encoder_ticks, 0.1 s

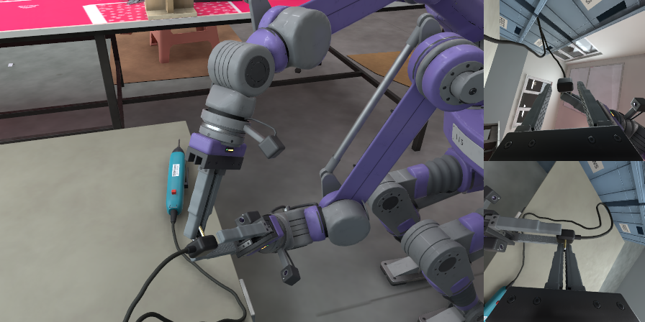R joints -24 50 86 3 49 78, 690 176 603, 38 30 -88, 74 47 48, 4. L joints -9 67 143 -139 59 77, 671 189 577, 74 47 48, -64 29 71, 52. Torso joints 11. Camera 741 629 1026, -21 -80 -56, -97 26 0
1770,2612,3026,2079,2609,2932,4,1941,2809,3676,467,2717,2922,52,11

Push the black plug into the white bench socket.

1770,2611,3026,2080,2608,2931,0,1948,2804,3658,463,2711,2929,52,11
